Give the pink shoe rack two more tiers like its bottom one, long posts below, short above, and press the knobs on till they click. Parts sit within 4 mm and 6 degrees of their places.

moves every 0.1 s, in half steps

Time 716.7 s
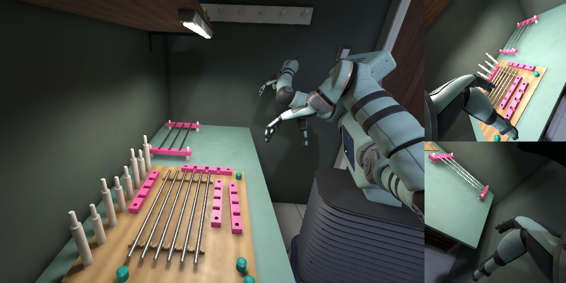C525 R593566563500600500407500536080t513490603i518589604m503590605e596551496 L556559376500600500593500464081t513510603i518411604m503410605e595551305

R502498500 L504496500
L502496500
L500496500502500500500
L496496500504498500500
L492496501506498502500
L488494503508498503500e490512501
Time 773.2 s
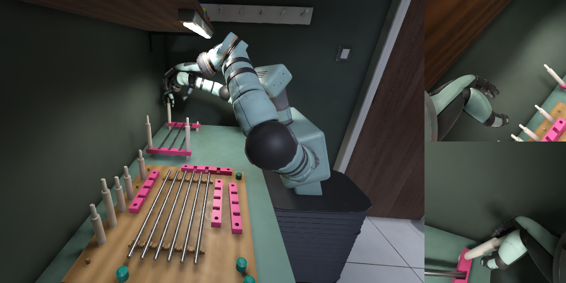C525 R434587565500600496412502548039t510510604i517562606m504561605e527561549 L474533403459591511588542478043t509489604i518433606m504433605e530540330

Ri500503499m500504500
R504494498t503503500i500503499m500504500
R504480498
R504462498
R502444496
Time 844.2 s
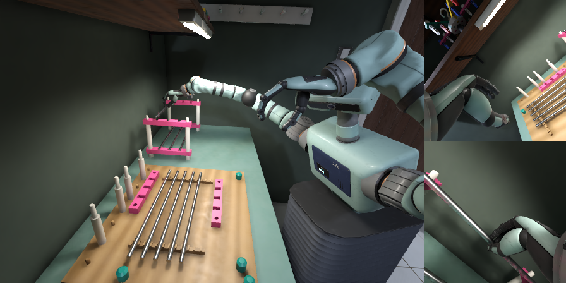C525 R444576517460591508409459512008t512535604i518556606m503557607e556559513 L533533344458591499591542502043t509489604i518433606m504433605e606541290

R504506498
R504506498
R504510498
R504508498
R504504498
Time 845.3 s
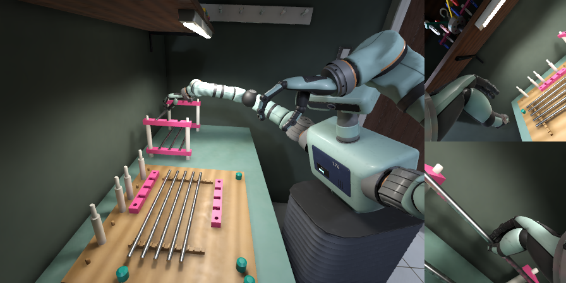C525 R444579517460591508409459512008t512535604i518556606m503557607e556560514 L533533344458591499591542502043t509489604i518433606m504433605e606541290

R504506498
R502502498
hold
hold
R504496498t499494501i500502500m500501499
Rt501496501i499502500m500502500
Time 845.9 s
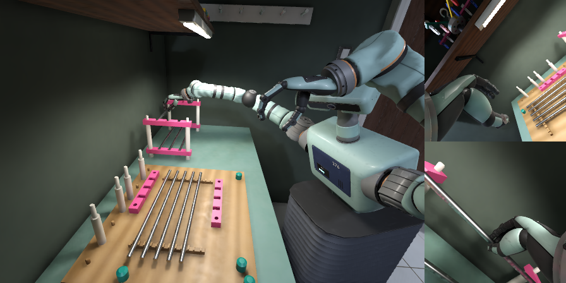C525 R444581517460591508409459512009t512535604i518556606m503557607e556560514 L533533344458591499591542502043t509489604i518433606m504433605e606541290

Ri499502500
Rt501496500i500502500m500500499
Rt500498500
Rt499498499m500499499
Rt499498500i500500499m500499500
Rt499497500
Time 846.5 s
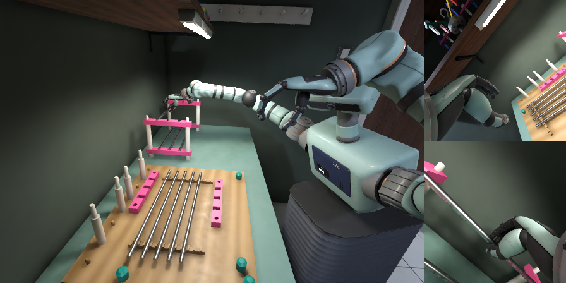C525 R444581517460591508409459512016t512529604i518559606m503558606e556560514 L533533344458591499591542502043t509489604i518433606m504433605e606541290

Rt499496500i500499500
Ri500498500
Rt499496500m500498499
Rt499496500m501498499
R504494498t502497500m500498499
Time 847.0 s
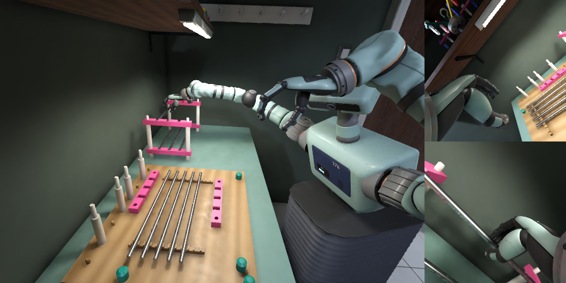C525 R444581517460591508409459512020t511524604i518557606m503557605e556560514 L533533344458591499591542502043t509489604i518433606m504433605e606541290

R504480498m500499500
R504464494
R510456477
R517456457500500498500
R525462432
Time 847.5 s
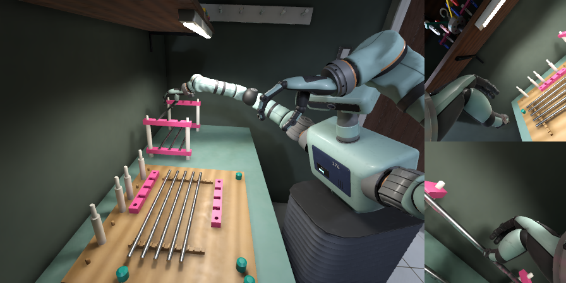C525 R446573512461592508409460512021t513523604i518557606m503556605e557557513 L533533344458591499591542502043t509489604i518433606m504433605e606541290

R531472410498500498500e506480496
R533482400498498498500e502482494
R536488398498498496500e497484490
R535494400498498494500e491484483
R533498400
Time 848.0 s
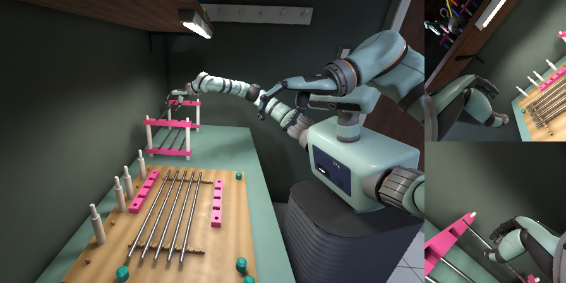C525 R456569483463593507408463511021t513523604i518557606m503556605e558552513 L533533344458591499591542502043t509489604i518433606m504433605e606540290

R534502398498498496500
R533502400498498494500
R535506400498498494500
R535510400498498494500
R533514402e475482456
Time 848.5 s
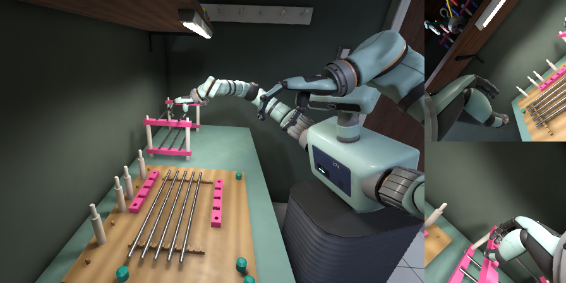C525 R465572455467594505406467510021t513523604i518557606m503556605e554549505 L533533344458591499591542502043t509489604i518433606m504433605e606541290

R533516404498498496500
R533520404498498494500
R533524404498498494500
R533526406498498494500
R533530406498498494500
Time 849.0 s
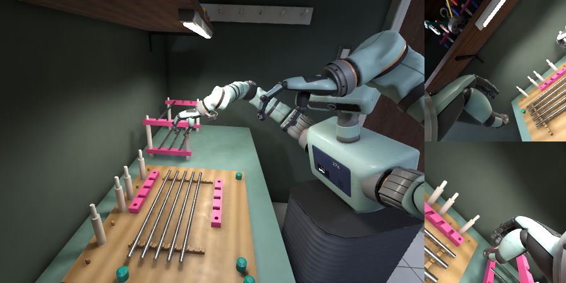C525 R474579428472596504405472509021t513523604i518557606m503556605e547545492 L533533344458591499591542503043t509489604i518433606m504433605e606541290

R531532408498498496500
R531534410498498496500e477496430
R531538410498498496500
R533538410498498496500
R531542412498498496500
